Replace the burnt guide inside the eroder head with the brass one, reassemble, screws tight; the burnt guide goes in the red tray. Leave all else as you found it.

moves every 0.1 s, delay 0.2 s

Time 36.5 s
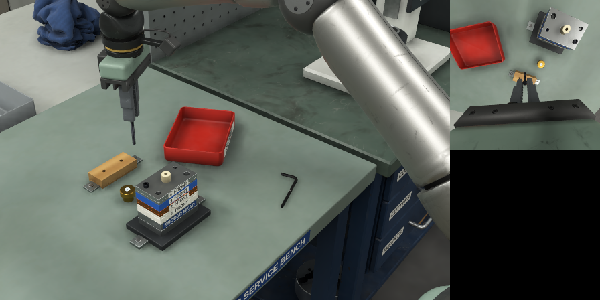C535 R457653487500600500465500406009e527576433

R493516508501512501500
R498509503
hold
R500500500500500500500
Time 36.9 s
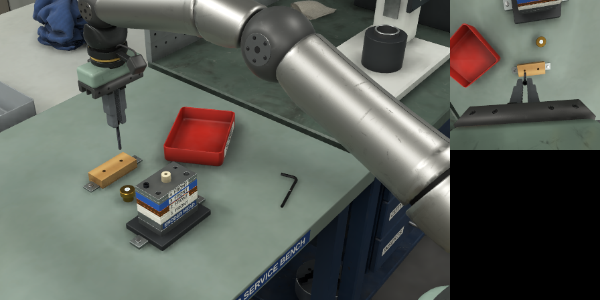C535 R450661494500600500431500427009e518593435

hold
R500500500
hold
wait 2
R500505500500500500509
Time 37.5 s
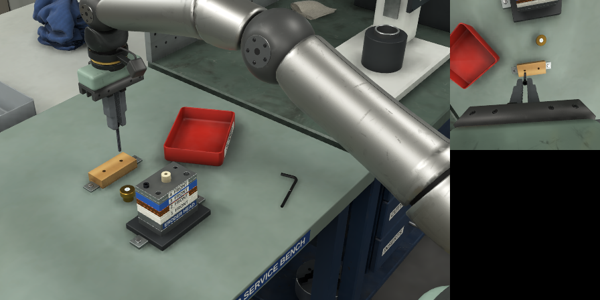C535 R449662495500600500431500428009e518593436

R500510500
R500511500
R500509500
R500508500500500500509
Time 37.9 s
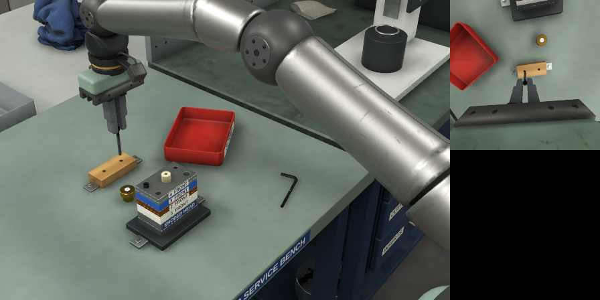C535 R449665494500600500431500428009e517594436

R500508501
R500508501
R500507500
R500507500
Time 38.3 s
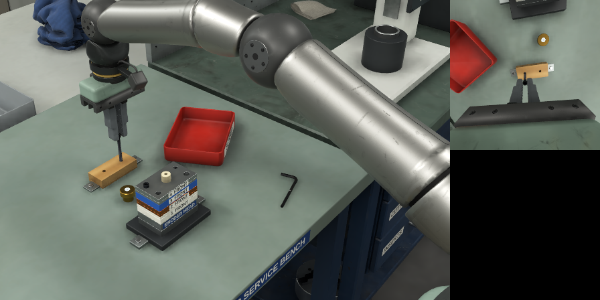C535 R449669495500600500431500428010e517595436

R500507500
R500505500
hold
hold
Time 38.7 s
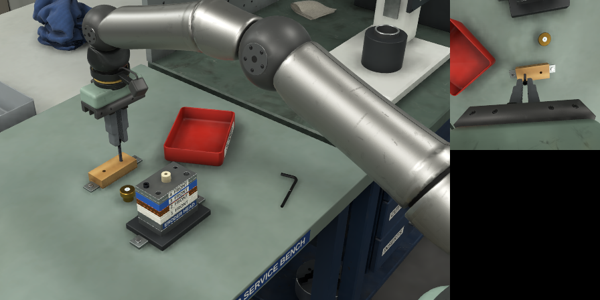C535 R449672495500600500431500428010e517596437

R500500500500500500510
hold
hold
hold
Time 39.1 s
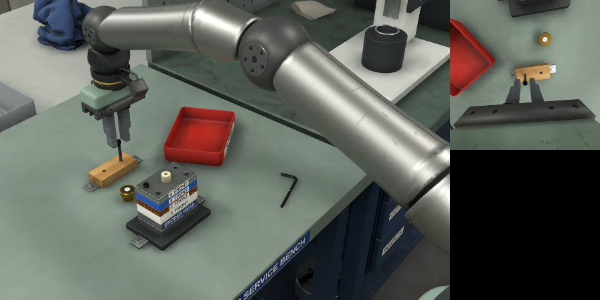C535 R449672495500600500431500428020e517596437

hold
hold
hold
R501489497500503500500
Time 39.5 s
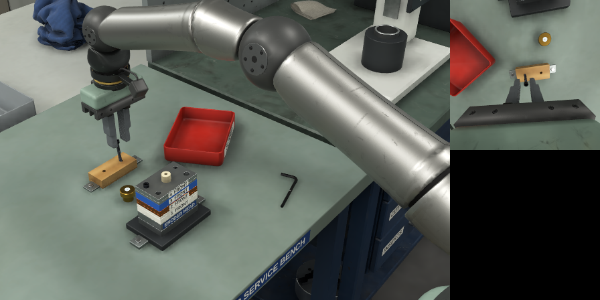C535 R449672495500600500431500428020e517596437

R503479492500510500500
R508479480500526500500
R513486469500542500500
R515488463500549500500
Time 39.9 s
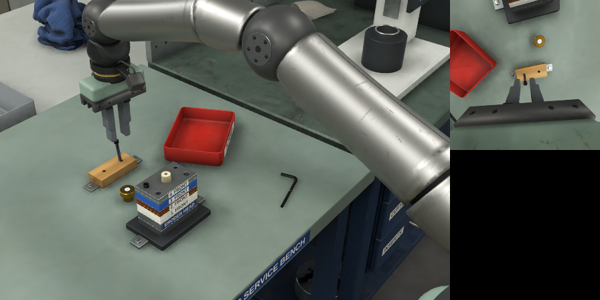C535 R450666492500600500422500437020e518592435

R516489462500551500500
R516490463500551500500
R516490463499551500500e508469471
R514493465499552500500e507474472
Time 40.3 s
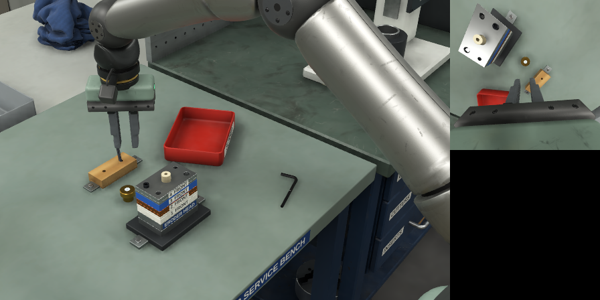C535 R457661476500600501400500506020e522572424

R513495469500552499497
R512497472500551499500
R511499474500551500500
R510501477500549500500
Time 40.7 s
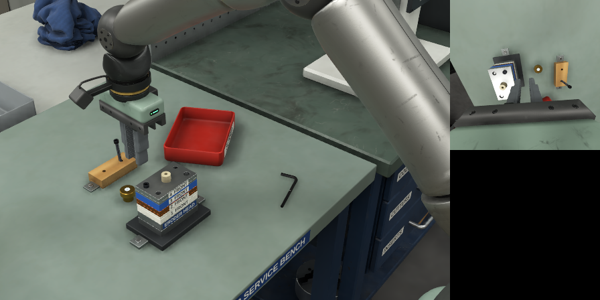C535 R463658461500600500434500575017e524559410

R508504480500546500500
R504508488500540500500
R501511496499533500500
R500511500499526500500
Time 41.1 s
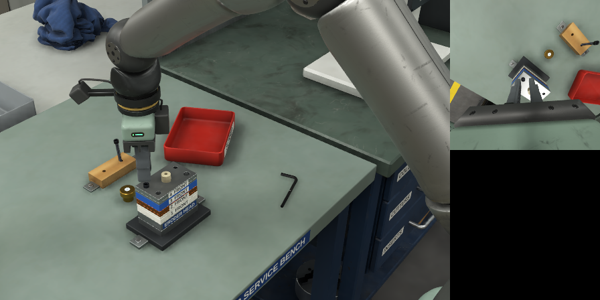C535 R467659451500600500501500600017e524554399

R500509500500521499500
R500505500500512499500
R500501500500503500483
hold
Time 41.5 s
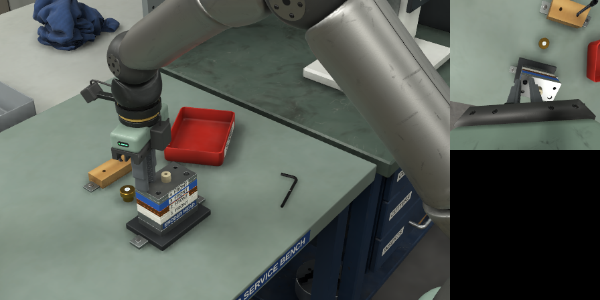C535 R467664451500600500538500593017e521556397

R500500500
hold
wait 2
R500500500500475500500
R500500500500450500500
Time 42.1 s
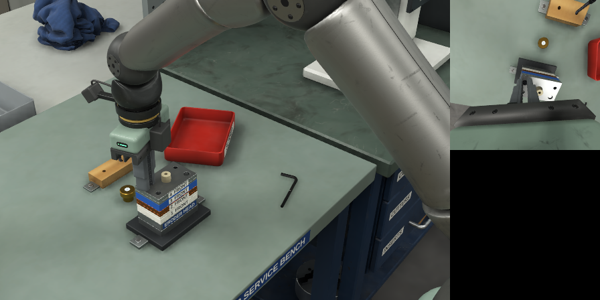C535 R467664451500600500539500592009e520556397

R500500500500442500500
R500500500500442500500
R500500500500442500500e513498517
R500500500499442500500
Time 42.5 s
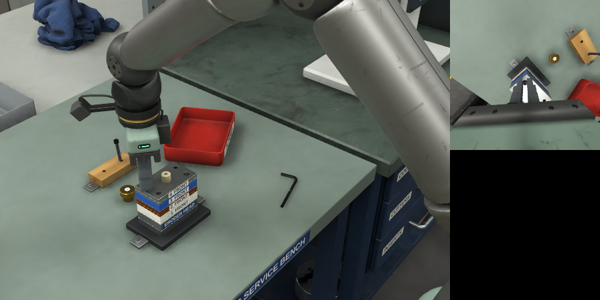C535 R467664451501600500469500595009e523555400

R500500500499442500500
R500500500500442500500
R500500500500441500500
R500500500499441500500
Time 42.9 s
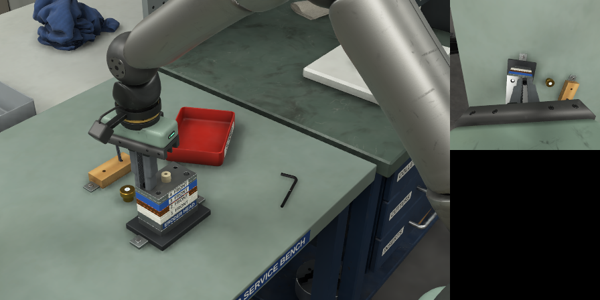C535 R467664451500600500406500535009e528555407

R500500500499442500500
R500500500500442500500
R500500500500442500500
R500500500500442500500
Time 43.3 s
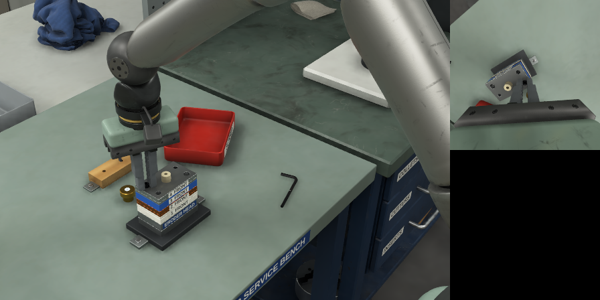C535 R467664451500600500414500449009e533555413

R500500500500442500500
R500500500499442500500e512506518
R500500500499442500500
R500500500500441500500
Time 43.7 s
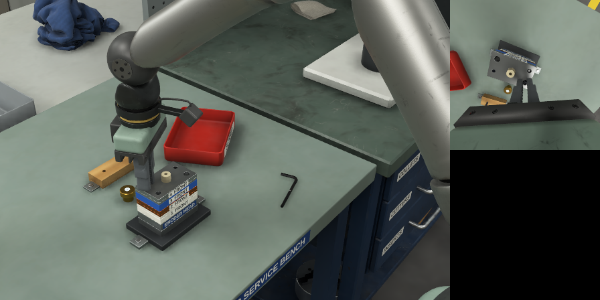C535 R467664451500600500486500401009e537556419

R500500500500441500500
R500500500500442500500
R500500500500442500500
R500500500499442500500e511510519
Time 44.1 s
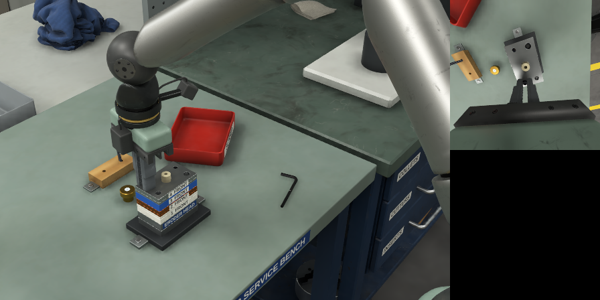C535 R467663451500600500569500428009e541560426

R500500500499442500500
R500500500500442500500
R500500500500442501500
R500500500499446500500
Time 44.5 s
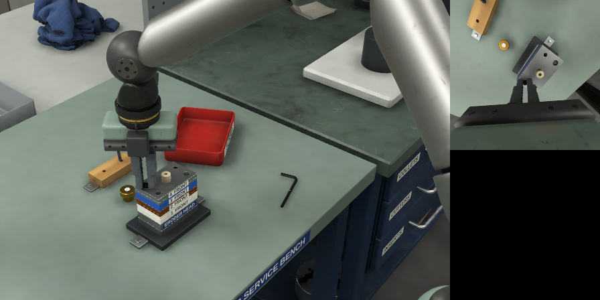C535 R467663451501600500600499509009e546564434

R500500500500466500500e506510511
R500500500500493500510
R500500500500523500507
R500500500500547500500
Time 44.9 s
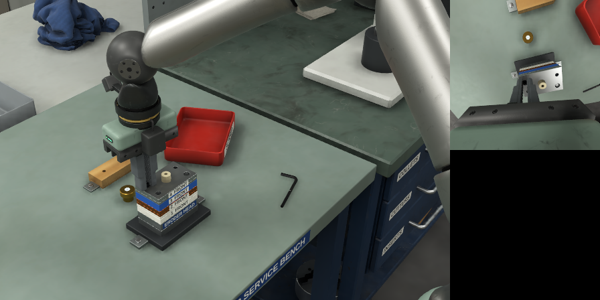C535 R467663451500600500576500565009e549568440

R500500499500557500500
R500500500500558500500
R500500500500559500500
R500500500500558500500
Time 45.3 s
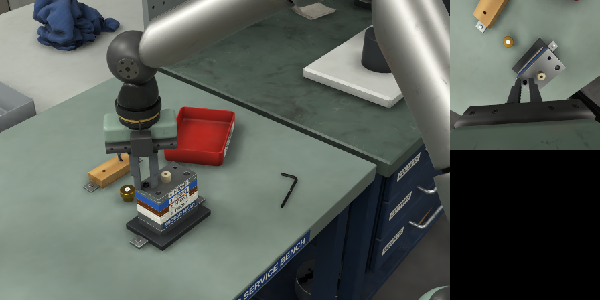C535 R467664451500600500600500501016e546565435

R500500500500558500500e492492485
R500500500501558500500
R500499500500559500500
R500499500500558500500
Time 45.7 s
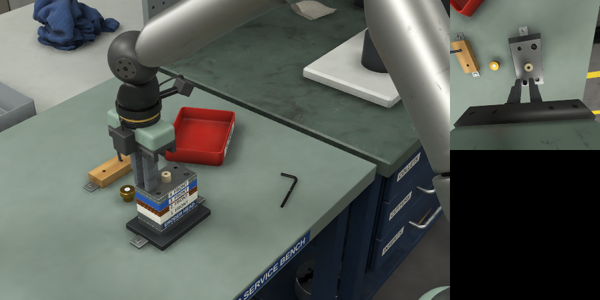C535 R467664451500600500563500423016e542560428

R500500500500558499500
R500500500500558500500
R500500500500558500500
R501500500500559500500e491497489
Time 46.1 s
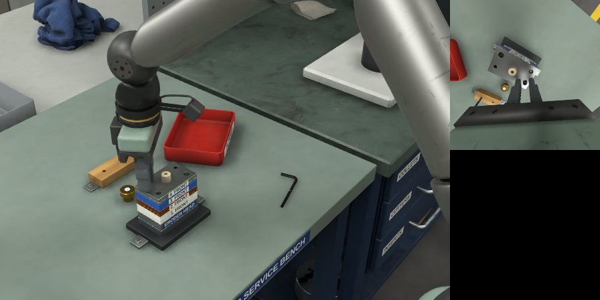C535 R467663451500600500479500402016e538557420

R499500500500558500500
R500500500500558500500
R500500500500558500500
R500500500500558500500
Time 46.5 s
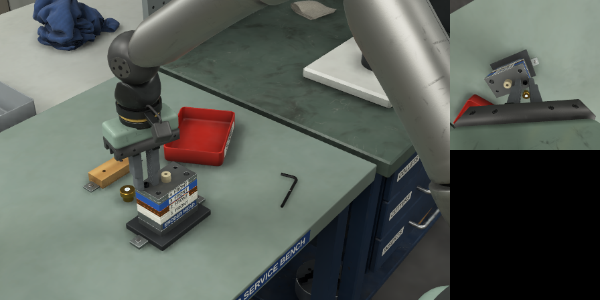C535 R467663451500600500411500455016e534555415

R500500500500558500500
R500500500500559500500
R500500500500559500500
R500500500500558499500
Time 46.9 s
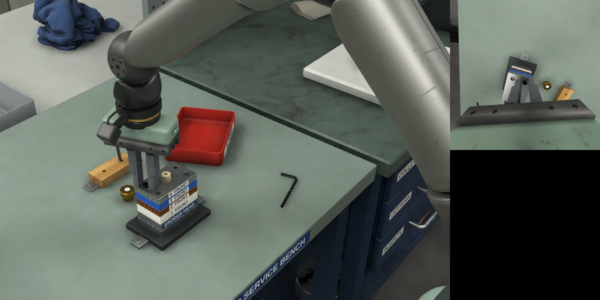C535 R467663451500600500409500542016e529555408

R500500500500558499500
R500501500500558500500e492501489
R500501500501558500500
R500500500501554500500
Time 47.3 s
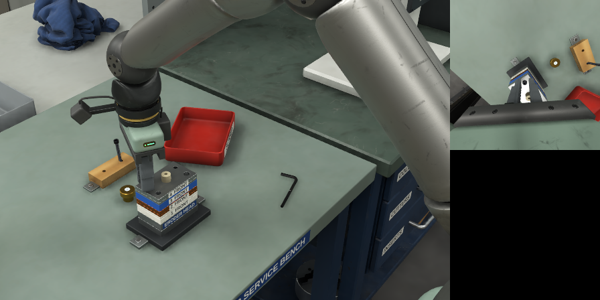C535 R467663451500600500476500597016e524555401

R500499499500533500500
R501500500500511500500
hold
R500500500500500500500
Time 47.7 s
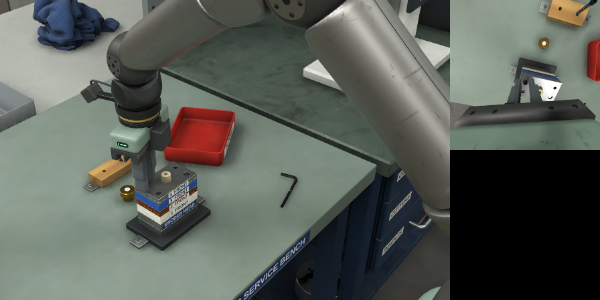C535 R467663451500600500538500592016e521556397

R500500500500496500484
R499500501500475500500
R499500500500453500500
R499500500500443500500
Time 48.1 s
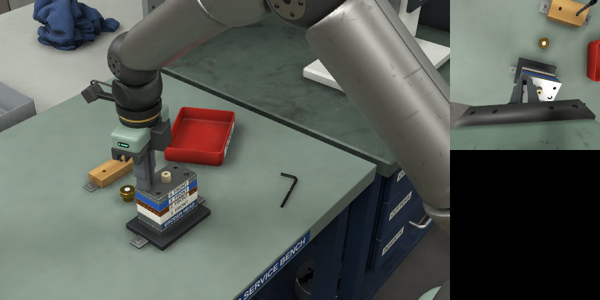C535 R467663451500600500531500595009e521556397

R499500500500441500500
R499500500499441500500
R499500500499442500500
R499500500499442501500e513499517
